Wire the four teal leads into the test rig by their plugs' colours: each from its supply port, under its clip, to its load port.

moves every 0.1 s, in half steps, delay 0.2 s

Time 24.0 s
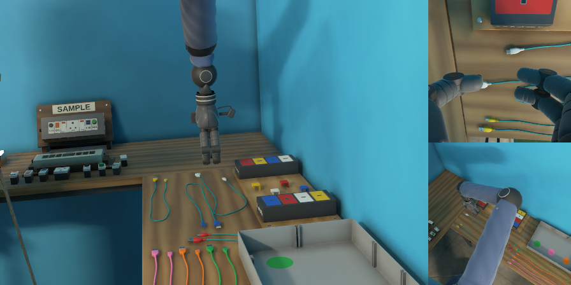C514 R493615677500600504505504400045t500465659i515533660m485533660e492471581

hold
R516520510500486500500
R532542515500472500500
R535556516500470500500
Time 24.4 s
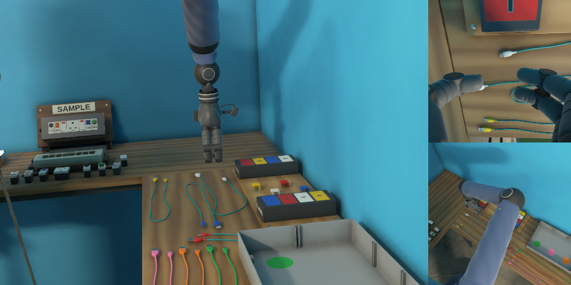C514 R494614676500600504503504400045t500465659i515533660m485533660e492470579

R525556514500476500500
R511544508
R501528502501496497500
R497512499
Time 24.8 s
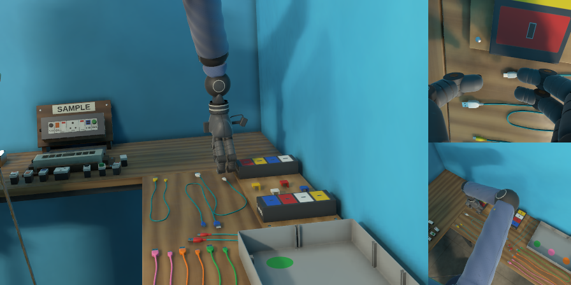C514 R501625678499600504522504402045t500465659i515533660m485533660e490476586

hold
Rm500502501
hold
R494502501500502500500m500502502
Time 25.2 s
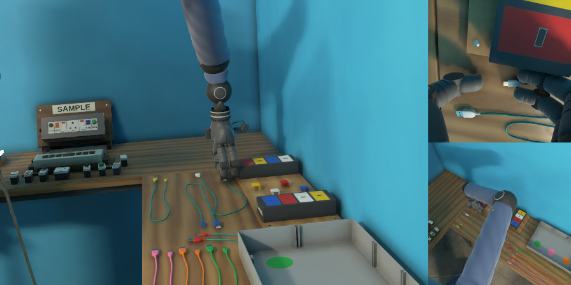C514 R501629679499600504524504403044t500465659i515533660m485532659e489479587

R481502498500508500500
R467502497500512500500
R459502494500516500500
R461496495500516500500t500502500i500496500m500496500
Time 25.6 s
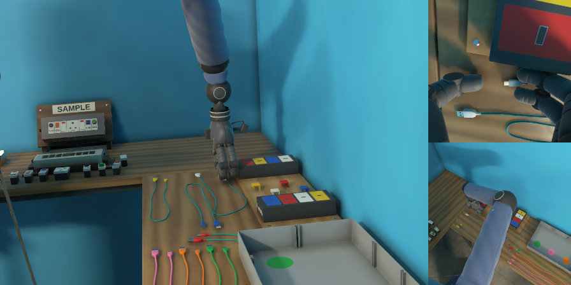C514 R500629679500600504522504402045t500465659i515533660m485533660e489479587

R464488496500514500500t500510500i500488500m500489499
R472480498500510500500t500513500i500488500m500488499
R482466500500506500500t500512500i500489500m500488500
R491458500i500495500m500495500
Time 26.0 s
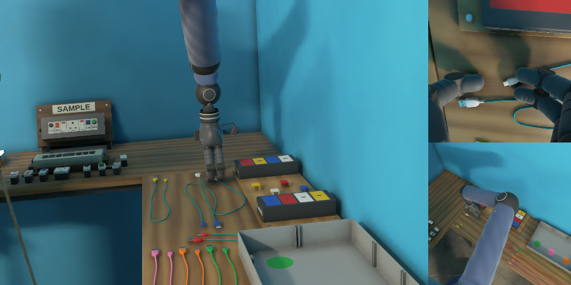C514 R493629677500600504511504401039t500468659i515529660m485530661e490480584

R498468501t500499500i500497500m500496500
Rt500499500
Rt500498500m500499500
Rt500502498i500497499m500497499
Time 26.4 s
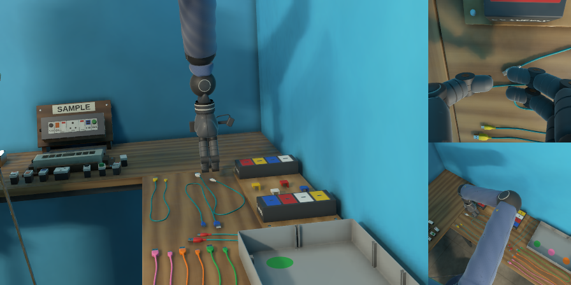C514 R491622677500600504508504400018t500479659i515519660m485520660e491476582

R496494502t500503500i500499500m500499500
R489478501t500504499i500498499m500497499
R479462502500504500500t500501500i500501500m500501500
R464464505500524500500e502490499
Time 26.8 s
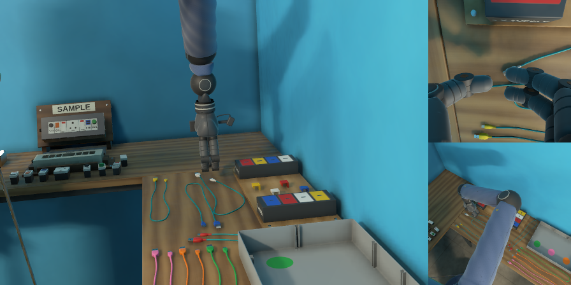C514 R491622677500600504508504400016t500479658i515517660m485518660e491476582

R451480505498544501500t500499501e499508498
R446492505499554503500t500500501
R449496506496558502500
R448498504496558502500
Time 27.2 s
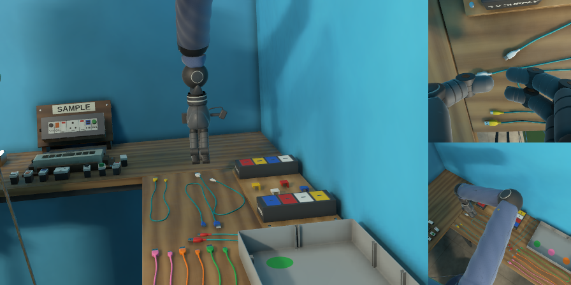C514 R484616678500600504492504400015t500480658i515518660m485518660e491474581

R449498506498558501500
R447498507498560501500
R449498506498560501500
R446500505498560501500
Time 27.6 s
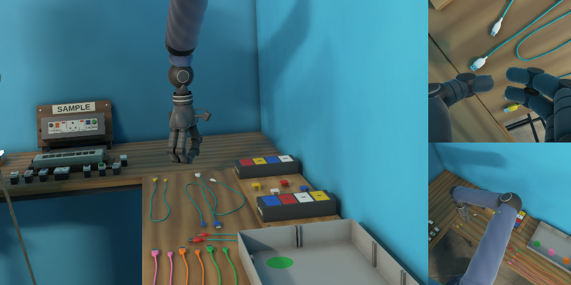C514 R474615678500600502451502413015t500480659i515518660m485518660e491480581

R449498506498558501500e492526511
R451498505497556499500
R454496506497554499500
R463500503498542501500
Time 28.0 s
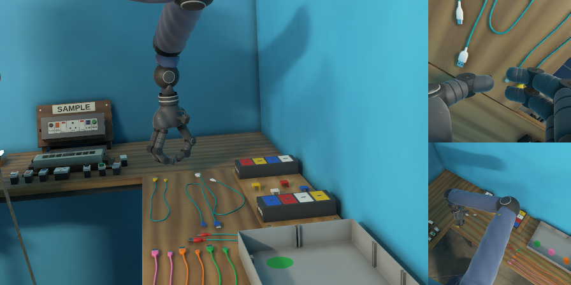C514 R463616679500600501418501442015t500480659i515518660m485518660e489487582

R477500503498526501500e497498511
R489498501500512500500e498490510
Re500492504
R497500499
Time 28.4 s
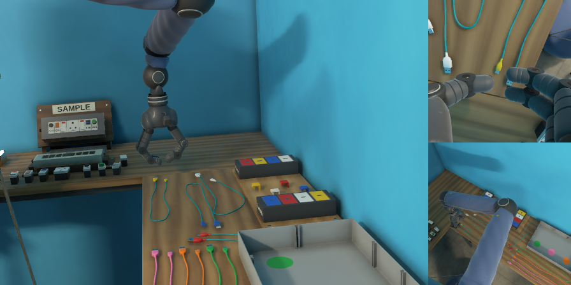C514 R456616680500600500405500470015t500481659i515518660m485518660e488490585

hold
R497500499
R502516486500502500500
R506532468500506500500
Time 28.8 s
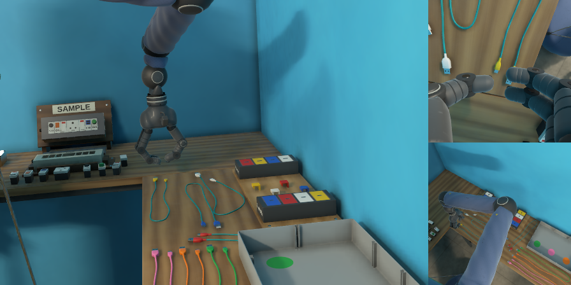C514 R455615680500600500404500471015t500481659i515518660m485518660e488489585

R510542459500506500500
R510542463500506500500
R504542478
R500540491
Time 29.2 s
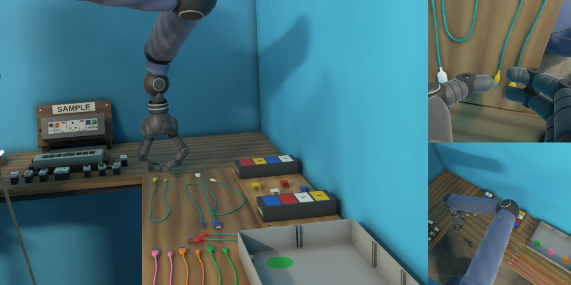C514 R457621674500600500403500474015t500480659i515518660m485518660e489493580

R498530501
R498520501
R497510499
hold
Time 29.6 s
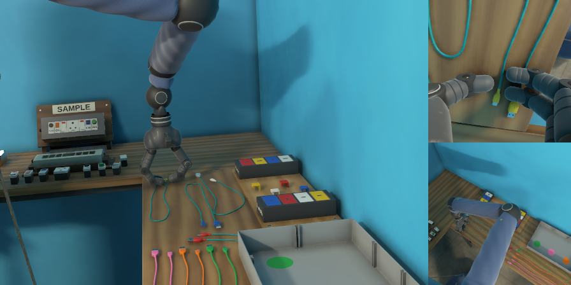C514 R458630671500600500403500476015t500480659i515518660m485518660e488498578

Ri500500501m500500501
hold
R497504499
R497502499i500501501
R497498499t500504501i500497501m500497501
Ri500496501m500496501
Rt500505500i500495500m500495500
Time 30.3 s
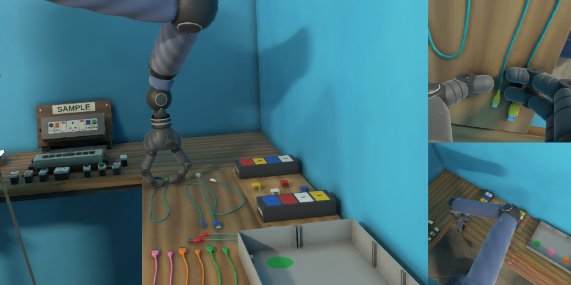C514 R458630671500600500403500476015t500481658i515518660m485518659e488499578

Rt500504500i500495500m500495500
Rt500504500i500495500m500495500
Ri500495500m500495500
Rt500504500i500495500m500495500
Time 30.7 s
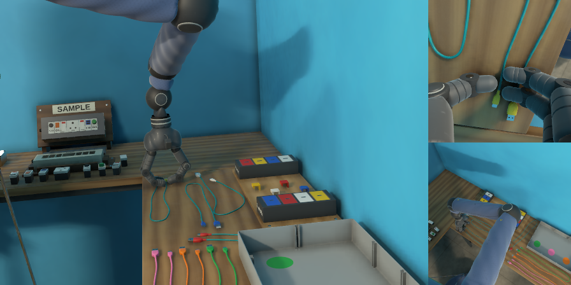C514 R458630671500600500403500476007t500485659i515514660m485514660e488499578

Rt500504500i500495500m500495500
Rt500504500i500495500m500495500
Rt500504500i500495500m500501500
Rt500505500m500501500
